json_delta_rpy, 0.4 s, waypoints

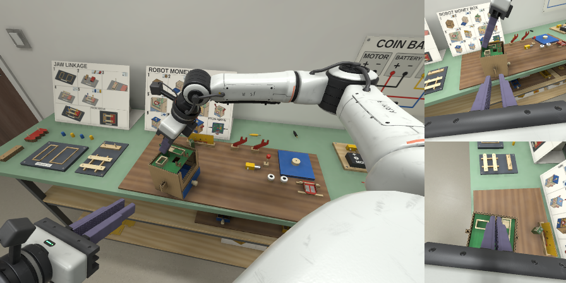R 576 -213 158, 44 24 -87, 46 -89 -1, 3. L 447 -41 160, 43 -78 -46, -88 -48 0, 20. Base. Head -39 40. Camera 136 -53 558, 60 -48 -64, -63 -78 0

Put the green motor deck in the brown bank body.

{"right": {"position": {"x": -0.1, "y": 0.0, "z": -31.3}, "grip": 0.00}, "left": {"position": {"x": 0.1, "y": 0.2, "z": -0.1}}}
